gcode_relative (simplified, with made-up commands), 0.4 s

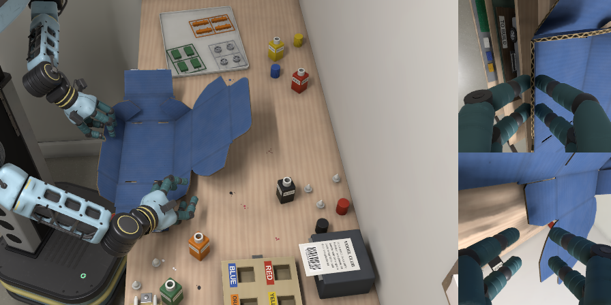R 541 -115 889, 22 87 -44, -65 46 60, 30, tips 18 -23 131, 19 23 131, -19 23 131, -19 -23 131. L 273 36 864, 55 20 -81, 76 28 58, 1, tips 18 7 132, 19 -10 131, -19 -9 132, -19 7 132. Base. Camera 869 -771 1903, -20 61 -77, 95 31 0

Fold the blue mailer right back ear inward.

T2 G91 G1 X0.0 Y0.0 Z0.0 A0.0 B0.0 C0.0 S0.0
T2 M100 (thumb) 0.0 -22.4 -14.0
T2 M100 (index) 0.0 31.5 -21.8
T2 M100 (middle) 0.0 33.8 -24.7
T2 M100 (ring) 0.0 -30.6 -23.4
